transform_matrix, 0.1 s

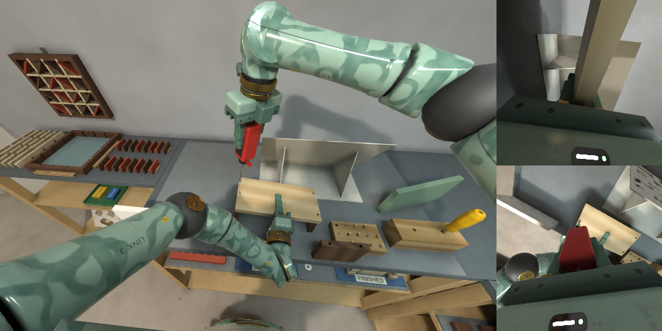R 478 37 357, 1 14 -99, 64 -76 -10, 42. L 478 -64 108, 100 0 0, 0 -15 99, 18. Base. Head 5 46. Camera 130 6 627, 70 6 -72, 8 -100 0
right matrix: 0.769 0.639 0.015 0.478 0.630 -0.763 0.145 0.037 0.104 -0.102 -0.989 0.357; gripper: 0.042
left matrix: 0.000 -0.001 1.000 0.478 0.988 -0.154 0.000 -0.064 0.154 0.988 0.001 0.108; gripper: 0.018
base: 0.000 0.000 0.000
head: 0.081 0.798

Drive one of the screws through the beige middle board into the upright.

right matrix: 0.770 0.638 0.016 0.478 0.630 -0.763 0.145 0.035 0.104 -0.101 -0.989 0.357; gripper: 0.001
left matrix: -0.001 -0.004 1.000 0.477 0.987 -0.162 0.001 -0.064 0.162 0.987 0.005 0.109; gripper: 0.000
